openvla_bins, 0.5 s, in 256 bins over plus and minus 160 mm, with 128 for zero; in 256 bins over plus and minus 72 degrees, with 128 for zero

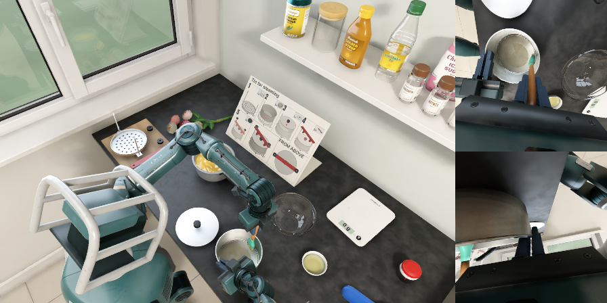R -20 368 1054, -53 -5 85, -76 47 -44, 5. L 89 247 1024, -1 66 75, 82 -42 38, 13. Base. Camera 1091, 1 -67 -75

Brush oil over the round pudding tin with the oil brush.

128 128 128 128 128 128 1 74 108 144 117 132 124 0 128 128 128
